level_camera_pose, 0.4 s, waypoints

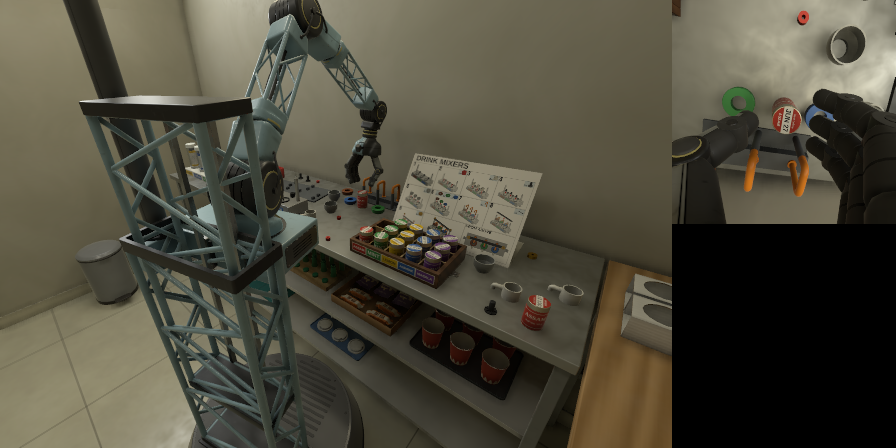R 102 432 1240, -15 98 -11, -83 -6 55, 56, tips 0 -40 176, 30 39 178, 0 39 178, -30 38 178. Base. Camera 1367, -1 46 89, 100 3 0
R525608560485598489417494555056t500500500i500500500m500500500r500500500 B500500500

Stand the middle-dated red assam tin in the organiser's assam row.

R526610564485598489417494555056t500499500i500499500r500499500
